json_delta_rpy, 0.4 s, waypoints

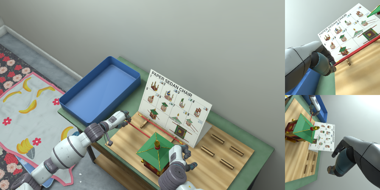R 690 -131 393, 60 -34 -72, 55 83 6, 23, tips 21 27 153, 23 88 154, 8 55 93. L 808 370 89, 50 -2 -86, -86 8 -50, 3, tips 21 -47 153, 29 -71 154, 5 -70 154. Base. Camera 97 -447 1761, 44 41 -80, 60 -80 -8

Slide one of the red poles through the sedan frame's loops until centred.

{"right": {"position": {"x": -0.1, "y": 0.1, "z": 0.1}, "thumb": {"thumb_x": 0.2, "thumb_y": -0.2, "thumb_z": 0.0}, "index": {"index_x": -0.9, "index_y": -0.1, "index_z": -0.2}, "middle": {"middle_x": -0.1, "middle_y": -0.2, "middle_z": -0.6}}, "left": {"position": {"x": -6.1, "y": -98.2, "z": 1.0}, "rotation": {"roll": 0.6, "pitch": 0.3, "yaw": 0.0}, "grip": 0.00, "thumb": {"thumb_x": 1.2, "thumb_y": -14.0, "thumb_z": -4.7}, "index": {"index_x": -0.2, "index_y": 8.7, "index_z": -3.0}, "middle": {"middle_x": 0.6, "middle_y": 4.4, "middle_z": -1.8}}, "base": {"forward": -0.2, "left": 0.0, "turn_left": 0.0}}
